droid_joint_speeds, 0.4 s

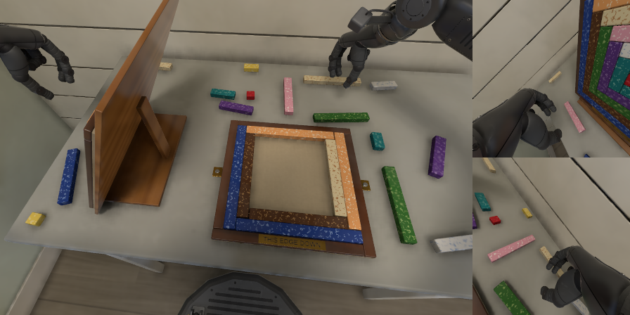R joints 100 39 -83 78 79 -67 18, 648 -194 879, -9 -3 -100, 92 37 -9, 33, tips 15 23 124, 24 71 125, 6 71 125, -10 40 66, -22 39 59. L joints 65 81 -31 110 83 -79 16, 479 405 954, 1 0 -100, -98 17 -1, 34, tips 15 -22 125, 24 -72 126, 6 -72 126, -10 -40 66, -21 -38 59. Torso joints 175. Base. Head 6 47. Camera 158 9 1241, 54 7 -84, 10 -99 -2

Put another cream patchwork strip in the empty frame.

[0.04, -0.35, -0.16, -0.56, -0.38, 0.12, 0.65, 0.65, 0.000, 0.000, 0.000, 0.000, 0.000, 0.000, 0.000, 0.000, 0.000, 0.000, 0.000, 0.000, 0.000, 0.000, 0.000, 0.00, 0.00, 0.00, 0.00, 0.00, 0.00, 0.00, 0.64, 0.000, 0.000, 0.000, 0.000, 0.000, 0.000, 0.000, 0.000, 0.000, 0.000, 0.000, 0.000, 0.000, 0.000, 0.000, 0.000, 0.000, 0.000, 0.000, 0.00, 0.00]
